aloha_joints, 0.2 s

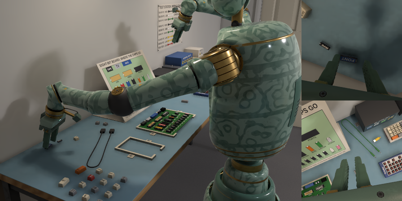R joints 150 68 -117 116 -122 107 -158, 489 -364 334, 40 -12 -91, -22 -97 4, 14. L joints 75 35 -59 49 83 -86 -129, 680 399 31, 27 7 -96, -27 96 0, 45. Torso joints 263. Base. Camera -139 1121 574, 44 -83 -34, -89 -46 0
[1.307, 0.614, -1.024, 0.857, 1.442, -1.509, -2.259, 0.41, 2.624, 1.184, -2.040, 2.018, -2.128, 1.872, -2.755, 0.13, 0.263, 0.000, 0.000, 0.000]

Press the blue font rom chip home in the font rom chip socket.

[1.307, 0.612, -1.026, 0.860, 1.439, -1.506, -2.256, 0.41, 2.624, 1.184, -2.041, 2.019, -2.129, 1.873, -2.754, 0.13, 0.263, 0.000, 0.000, 0.000]
